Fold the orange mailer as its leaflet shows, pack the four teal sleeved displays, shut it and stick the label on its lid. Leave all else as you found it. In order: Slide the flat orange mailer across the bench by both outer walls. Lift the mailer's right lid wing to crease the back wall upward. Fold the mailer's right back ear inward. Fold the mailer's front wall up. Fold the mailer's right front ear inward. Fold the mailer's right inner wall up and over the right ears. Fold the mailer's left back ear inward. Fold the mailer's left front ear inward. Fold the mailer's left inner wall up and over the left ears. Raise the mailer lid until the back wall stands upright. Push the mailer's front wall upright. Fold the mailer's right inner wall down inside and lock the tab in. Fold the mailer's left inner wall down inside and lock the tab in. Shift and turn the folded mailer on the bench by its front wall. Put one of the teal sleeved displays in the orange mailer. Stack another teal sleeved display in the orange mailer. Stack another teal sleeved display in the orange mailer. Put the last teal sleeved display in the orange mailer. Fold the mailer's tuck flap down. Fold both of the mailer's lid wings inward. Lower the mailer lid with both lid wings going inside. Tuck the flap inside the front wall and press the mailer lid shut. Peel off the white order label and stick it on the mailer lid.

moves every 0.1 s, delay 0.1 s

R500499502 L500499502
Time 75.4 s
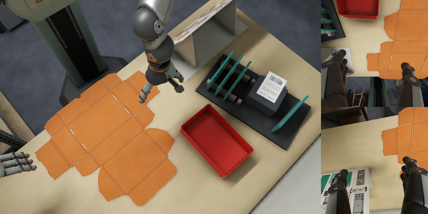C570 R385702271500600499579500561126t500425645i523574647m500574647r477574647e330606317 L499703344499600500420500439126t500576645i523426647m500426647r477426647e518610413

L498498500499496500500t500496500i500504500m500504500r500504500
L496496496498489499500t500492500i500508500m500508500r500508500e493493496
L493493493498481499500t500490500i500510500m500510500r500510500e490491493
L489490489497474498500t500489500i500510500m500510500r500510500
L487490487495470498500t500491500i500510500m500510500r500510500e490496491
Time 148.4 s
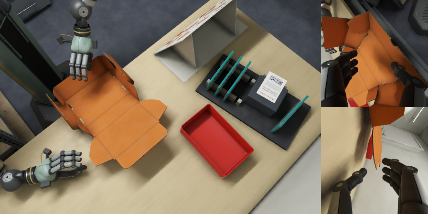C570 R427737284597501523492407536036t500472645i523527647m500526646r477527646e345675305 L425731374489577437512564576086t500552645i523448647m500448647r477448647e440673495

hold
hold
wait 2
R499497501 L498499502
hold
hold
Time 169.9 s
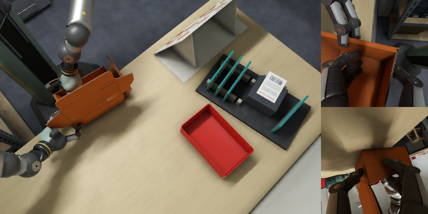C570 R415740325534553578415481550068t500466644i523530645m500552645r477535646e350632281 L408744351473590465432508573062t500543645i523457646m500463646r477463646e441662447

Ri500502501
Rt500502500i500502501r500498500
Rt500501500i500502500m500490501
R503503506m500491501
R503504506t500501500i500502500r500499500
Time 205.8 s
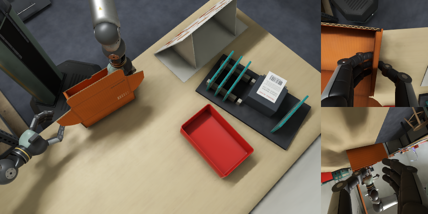C570 R402728323540540583421470553036t500473644i523527647m500526646r477527646e341623281 L462738369500600500583500556015t500517643i523484645m500484645r477484644e449631434

R478483517511498502500t500508498i500495499m500496499r500495499 L498465508t500506501i500495501m500494501r500494502
R479484517511498501500t500519494i500489497m500490498r500489497 L498462514i500496501m500496501e514473516
R482487514509498501500t500501500i500499500m500499500r500499500 L497463523t500507501i500493501m500493501r500494501
R487490511506498501500m500501501 L495468531501499499500t500507501i500493501m500494501
R492494506503499501500t500491503 L493479540502499498500e514477530
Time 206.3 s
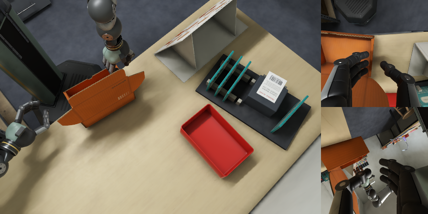C570 R392720331536525590420459544027t500478644i523523646m500523646r477523646e340621281 L461718380501600500583499556033t500526645i523475646m500476646r477475647e458618446

Rm500502501 L491490545502499498500t500503500m500497500r500498500e512479531
L490497547502498498500i500499500e511488533
L489499547502498497500
L489499548503499497500
L490498548503499498500
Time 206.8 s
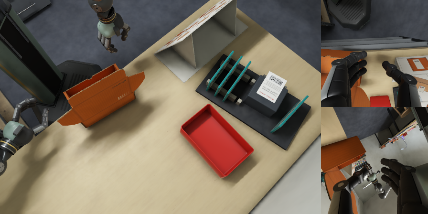C570 R391720331536525590420459544031t500475645i523523647m500524647r477524646e340621281 L456717406507600505581492558036t500528645i523474647m500474646r477474647e464611465

L490498548503498498500
L490499545502498497500
L491499537502499498500e501495523
L493499527502500499500e500495514
L497499514501500499500
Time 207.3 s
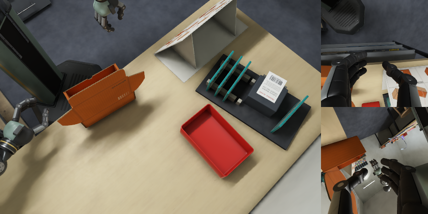C570 R391720331536525590420459544031t500475645i523523647m500524647r477524646e340622281 L453716425510599508579487559037t500528645i523474647m500474646r477474647e465609480

L499499505
hold
hold
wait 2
R499499502
R498499502
